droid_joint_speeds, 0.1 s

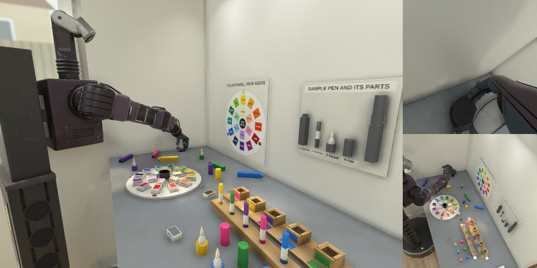R joints 73 -9 -87 36 45 -56 56, 654 91 12, 0 -1 -100, 100 3 0, 45, tips 13 9 105, 20 67 105, 6 67 105, -8 34 53, -18 33 48. Torso joints 620. Base. Camera -195 -814 349, 74 65 -19, 66 -75 -1

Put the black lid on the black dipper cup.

[0.09, 0.11, 0.03, 0.27, 0.00, -0.17, 0.07, 0.62, 0.000, 0.000, 0.000, 0.000, 0.000, 0.000, 0.000, 0.000, 0.000, 0.000, 0.000, -0.010, 0.000, -0.004, -0.014, 0.000, 0.000, 0.000, 0.00]
